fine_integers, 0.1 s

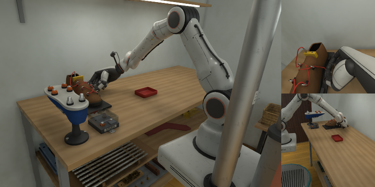R 733 223 38, -17 71 -68, 99 13 -11, 0, tips 25 55 155, 26 75 157, 9 64 90, -14 61 80, -31 59 73. Base. Camera -253 597 445, 75 -55 -37, -58 -82 4
73317,22284,3790,-16206,-17697,-5800,0,2456,5546,15455,2638,7533,15667,934,6370,8957,-1411,6080,8006,-3144,5898,7301,0,0,0

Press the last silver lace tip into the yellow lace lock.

73314,22249,3824,-16115,-17785,-5797,0,2562,6333,15065,2767,6841,15281,930,6373,8946,-1436,6048,8009,-3100,5894,7295,5,-1,1
